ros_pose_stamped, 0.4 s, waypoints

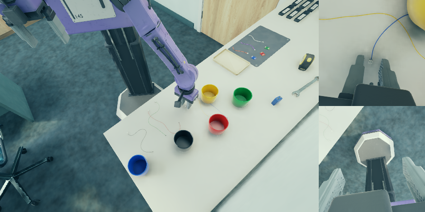R 410 -32 448, 0 0 -100, 0 -100 0, 94. L 421 374 27, 0 0 -100, 62 78 0, 26. Camera 837 334 735, -50 -11 -86, 1 99 -13
right_pose: {position: {x: 0.4103, y: -0.0321, z: 0.4477}, orientation: {x: -1.000, y: 0.001, z: 0.000, w: 0.000}}
right_gripper: {position: 0.0940}
left_pose: {position: {x: 0.4208, y: 0.3744, z: 0.0269}, orientation: {x: 0.330, y: 0.944, z: -0.002, w: 0.001}}
left_gripper: {position: 0.0258}

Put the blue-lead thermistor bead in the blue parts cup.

right_pose: {position: {x: 0.4106, y: -0.0320, z: 0.4476}, orientation: {x: -1.000, y: 0.001, z: 0.000, w: 0.000}}
left_pose: {position: {x: 0.4235, y: 0.3717, z: 0.0127}, orientation: {x: 0.327, y: 0.945, z: 0.000, w: 0.002}}
left_gripper: {position: 0.0000}
